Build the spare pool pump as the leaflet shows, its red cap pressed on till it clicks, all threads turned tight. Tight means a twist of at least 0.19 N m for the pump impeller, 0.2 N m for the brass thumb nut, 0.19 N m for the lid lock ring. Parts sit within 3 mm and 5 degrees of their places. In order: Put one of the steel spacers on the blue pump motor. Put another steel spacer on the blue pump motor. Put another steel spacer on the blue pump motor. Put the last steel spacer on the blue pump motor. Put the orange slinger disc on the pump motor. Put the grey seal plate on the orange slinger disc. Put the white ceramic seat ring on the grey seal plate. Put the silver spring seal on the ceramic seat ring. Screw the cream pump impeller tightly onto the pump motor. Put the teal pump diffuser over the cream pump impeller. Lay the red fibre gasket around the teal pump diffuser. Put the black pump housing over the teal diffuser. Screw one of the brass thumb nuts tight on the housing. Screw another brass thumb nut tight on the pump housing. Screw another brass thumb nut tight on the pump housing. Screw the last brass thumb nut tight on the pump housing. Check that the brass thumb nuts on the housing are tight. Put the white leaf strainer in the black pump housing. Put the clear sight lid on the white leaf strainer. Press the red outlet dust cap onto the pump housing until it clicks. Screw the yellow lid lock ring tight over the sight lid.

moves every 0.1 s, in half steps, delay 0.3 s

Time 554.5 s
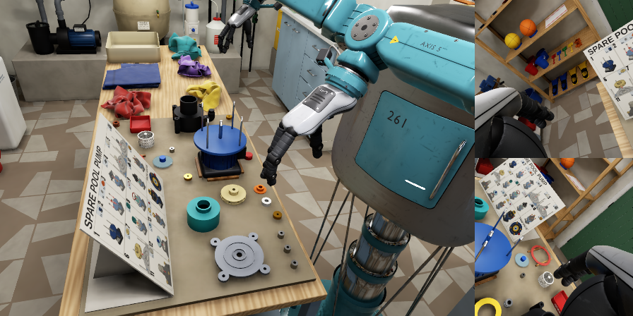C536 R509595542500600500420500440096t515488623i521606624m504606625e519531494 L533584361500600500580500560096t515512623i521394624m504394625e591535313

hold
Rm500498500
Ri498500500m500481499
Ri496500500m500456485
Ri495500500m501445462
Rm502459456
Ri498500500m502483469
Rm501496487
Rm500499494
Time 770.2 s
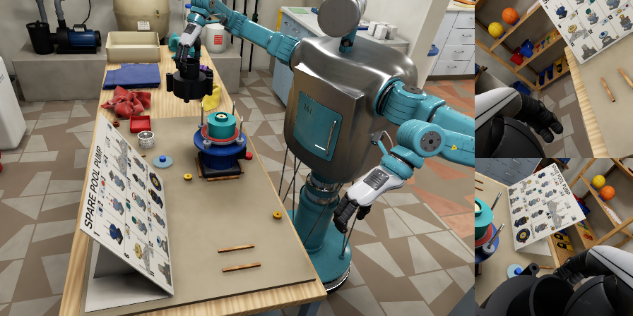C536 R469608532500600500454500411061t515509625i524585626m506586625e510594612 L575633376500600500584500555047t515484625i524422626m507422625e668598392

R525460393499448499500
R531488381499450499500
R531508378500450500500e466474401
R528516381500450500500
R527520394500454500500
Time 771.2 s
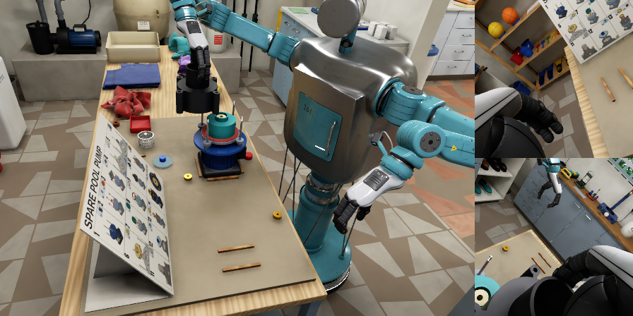C536 R482596477501600501545500411061t515509624i524585625m506586625e488576559 L575633376500600500584500555047t515484625i524422626m507422625e668599392

hold
R501496501
R504496501e503494506
R514496508e502494513
R527498514501500499500e502498524
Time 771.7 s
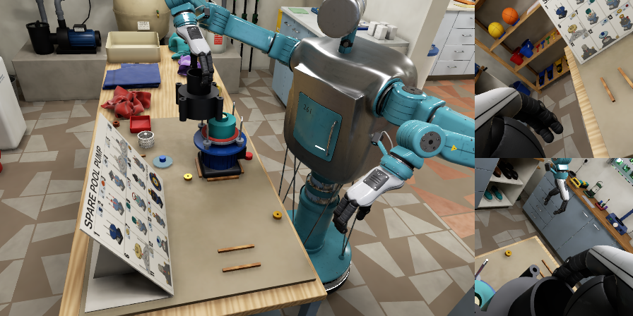C536 R483597474501600501549500413061t514509624i524585625m506586625e488577555 L575633376500600500584500555047t515484625i524422626m507422625e668599392

R540498521e503496530
R546498524503500497500
R548498522
R548498522503500497500
R539498520
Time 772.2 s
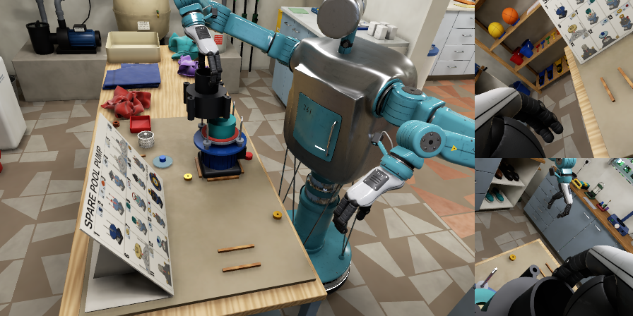C536 R491597478502600501549500413061t514509624i524585625m506586625e489576561 L575633376500600500584500555047t515484625i524422626m507422625e668599392

R530498514
R517506508
R506514503
R500516500501500499500
R500512500
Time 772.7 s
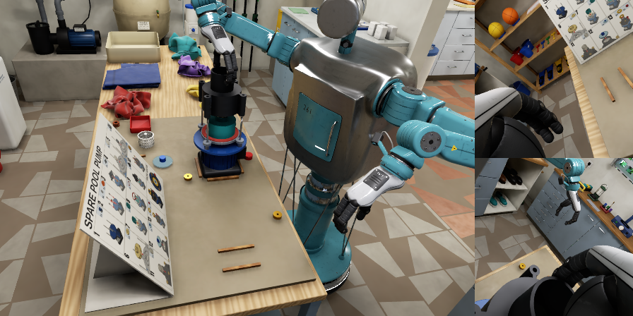C536 R500598483503600502549501413061t514509624i524585625m506586625e489577566 L575633376500600500584500555047t515484625i524422626m507422625e668599392

R500506500
hold
hold
hold
R500514500
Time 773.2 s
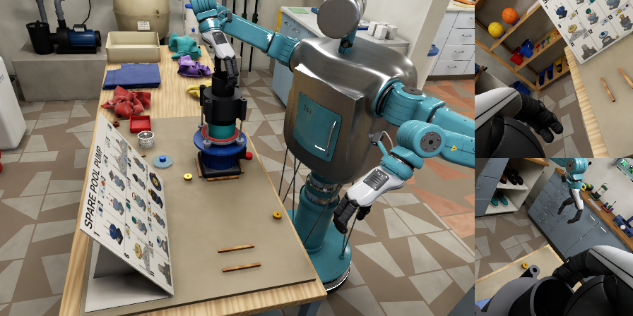C536 R500601483504600503549501413061t514509624i524585625m506586625e489578567 L575633376500600500584500555047t515484625i524422626m507422625e668599392

R500530500e499508507
R500536500e499510513
R501534501
R501536501
R500536500
R501534499
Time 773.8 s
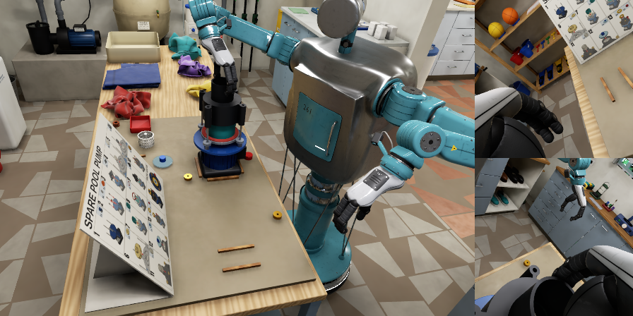C536 R500607483503600503549501413061t514509624i524585625m506586625e488580568 L575633376500600500584500555047t515484625i524422626m507422625e668599392

R500532500t503536492i497482498m501480496
R500526500
R500516500
R500506500
hold
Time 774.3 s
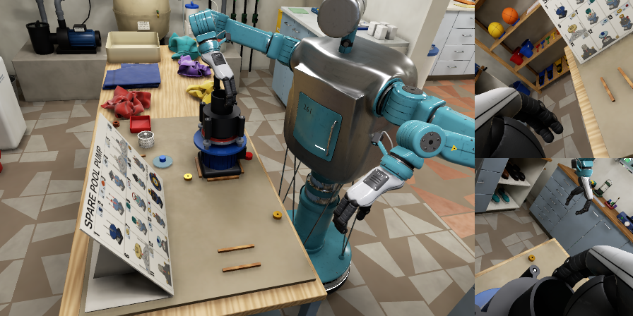C536 R500617483504600503549501413061t514509624i524585625m506586625e487585570 L575633376500600500584500555047t515484625i524422626m507422625e668599392

hold
R500502500t501519498i498491499m501490498
Rt500499500i500499500m500499500
Ri500501500m500501500
Rt500499500i500502500m500502500
Rt500499500i500502500m500502500
Rt500498500i500503500m500503500
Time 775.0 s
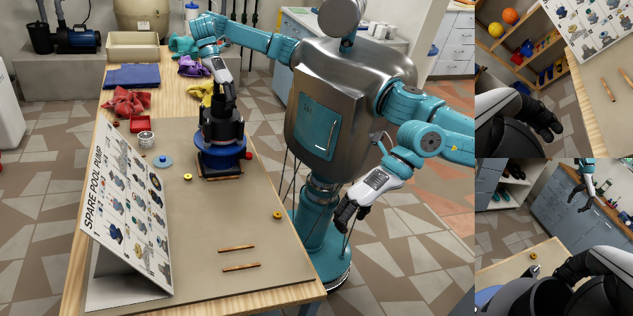C536 R500620482503600503549501413064t515507624i524585625m506587625e487586570 L575633376500600500584500555047t515484625i524422626m507422625e668599392

Rt500493500i500506500m500506500
Rt501495500m500505500
Rt501498500i500502500m500501500
Ri500499500m500498500
Rt500502500
hold
Rm500499500
hold
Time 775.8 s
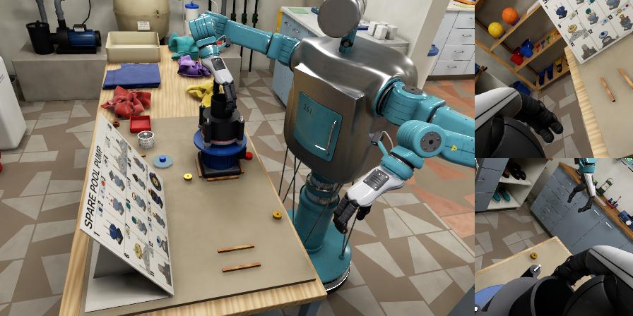C536 R500620483503600503549501413074t515503624i524591625m506591625e487586570 L575633376500600500584500555047t515484625i524422626m507422625e668599392

hold
R501474501
R500450508t500503500i500497500m500497500e506472503
R502442542500504500500t500509500i500492500m500492500
R506448582499510501500t500512500i500488500m500496500
R507462610499514501500t500512500i500488500m500502500
R506474620500516500500t500511500i500488500
R506482623500516500500t500501500i500499500m500496500
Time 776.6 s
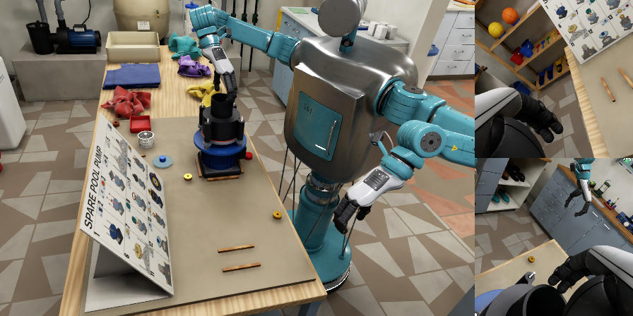C536 R500610489503600503547501412063t515508624i524586625m506587625e490582578 L576633376500600500584500555047t515484625i524422626m507422625e668598392

R508486624501514501500t501511498i499496499m500486498
R508498624501514501500t500501500i500498500m500496500
R508512621501514499500t500502500m500496500
R506538612501516499500t499499501m500496501
R505566597501518501500i500499500m500495500e592562574
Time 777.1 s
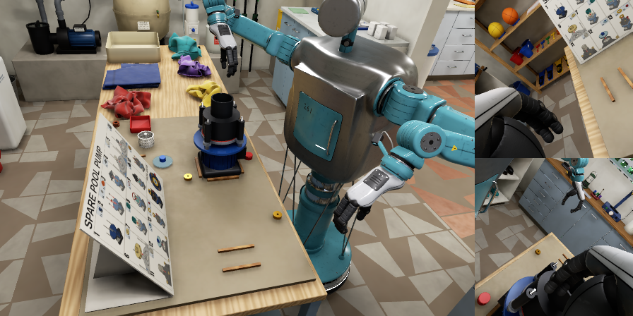C536 R502604521502600501534500406040t516522624i523574625m506580625e505590606 L575633376500600500584500555047t515484625i524422626m507422625e668598392

R505590580501516501500m500495500e597566560 Le499506499
R503604565500514500500e599558546
R504608558500516500500t501512498i499494499m500494499e601548538 Le500498500
R505610556501516501500t500500499i500499500m500497500e600540527 Le500496500
R504610555501514501500t500498500i500501500e597532519
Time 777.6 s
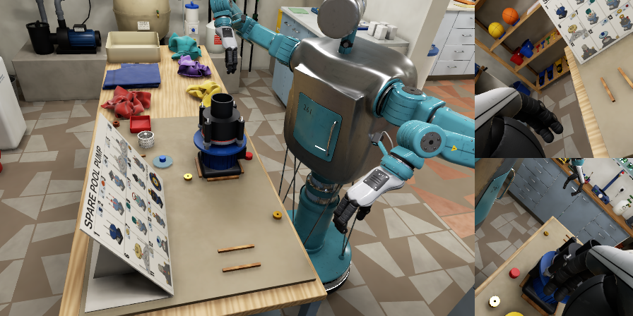C536 R503620547501600500520500402037t515521625i524572625m506576625e530606625 L575633376500600500584500555047t515484625i524422626m507422625e668599392

R502610554501514501500e588524511
R502608554500514503500e582522505 Le499504499
R503600549500514503500e571520500 Le500500500
R503578538501512501500e551514498
R502554527501508501500
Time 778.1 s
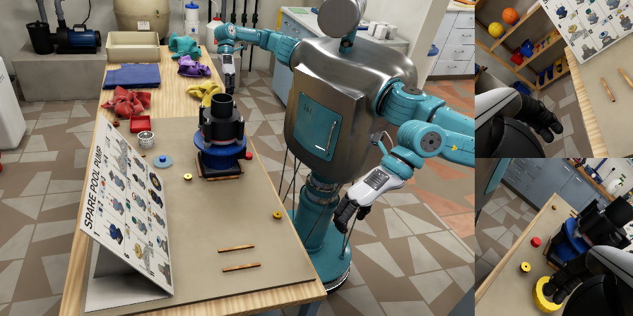C536 R504651562501600500506500400034t515522624i524571625m506572625e556615630 L575633376500600500584500555047t515484625i524422626m507422625e668599392

R501528514
hold
hold
hold
hold
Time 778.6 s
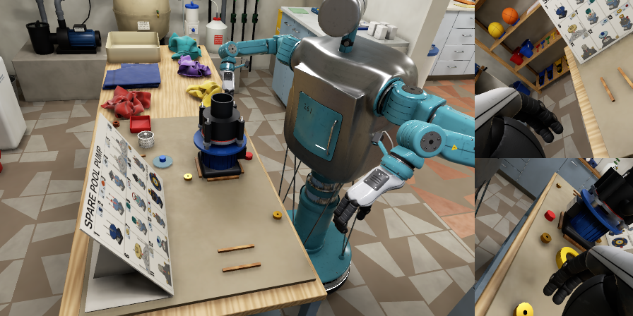C536 R505666570500600500498500400035t515522624i524572625m506572625e563617629 L575633376500600500584500555047t515484625i524422626m507422625e668598392

hold
R503516494
R504534490
R505544488499500499500
R507546490e499508499
R504540493e501512499
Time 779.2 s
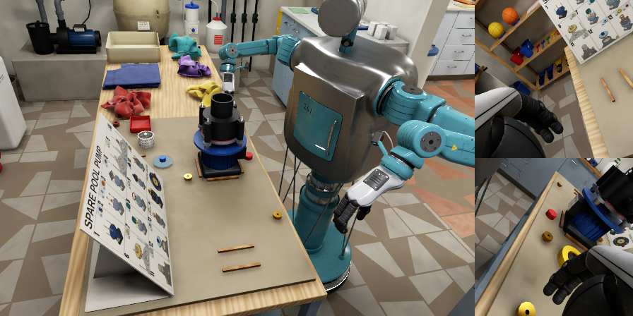C536 R505668569500600500498500400035t515522624i524572625m506572625e563617629 L575633376500600500584500555047t515484625i524422626m507422625e668598392

R501532496
R500518500
hold
hold
Rt500502500i500498500m500497500
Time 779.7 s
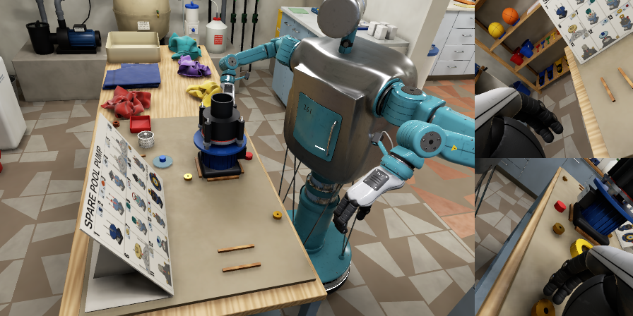C536 R506679567500600499498499400035t515522624i524572625m506572625e562619629 L575633376500600500584500555047t515484625i524422626m507422625e668599392

Rt500505500i500496500m500495500
Ri500496500m500495500
Rt500504500i500496500m500495500
Rt500504500i500496500m500495500
Rt500504500i500496500m500495500
Rt500499500i500496500m500495500
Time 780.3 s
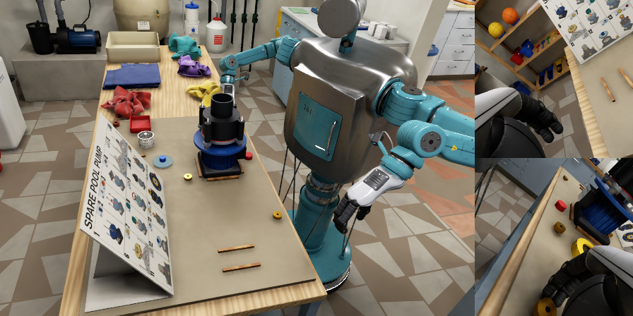C536 R506679567500600499498499400026t515526624i524568625m506567625e562619629 L575633376500600500584500555047t515484625i524422626m507422625e668599392

Rt500503499i500499499m500499499
Rt501510497i499497499m500497498
Rt501517495i499495498m500495497
Ri499494498m500494497
Ri499493498m500493497
